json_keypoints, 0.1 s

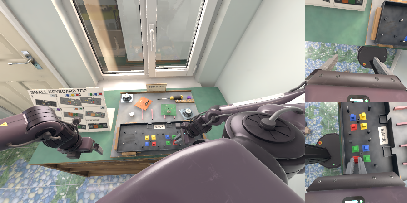R 244 -294 70, 20 35 -91, 86 -51 0, 11. L 404 123 174, 0 0 -100, -50 -86 0, 110. Base. Head -33 51. Camera 117 -43 733, 52 -34 -78, -55 -84 0
{"right": {"points": [219.5, -336.0, 180.1, 230.8, -286.3, 70.4, 257.4, -302.0, 70.4]}, "left": {"points": [404.2, 123.3, 293.9, 371.3, 67.1, 173.9, 436.6, 179.5, 173.8]}, "base": [0.0, 0.0, 0.000], "head": [-0.580, 0.891]}

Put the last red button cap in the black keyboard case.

{"right": {"points": [218.7, -336.9, 169.9, 232.3, -287.6, 60.5, 255.9, -301.2, 60.7]}, "left": {"points": [404.4, 123.3, 293.8, 371.5, 67.0, 173.9, 436.8, 179.5, 173.7]}, "base": [0.0, 0.1, 0.000]}
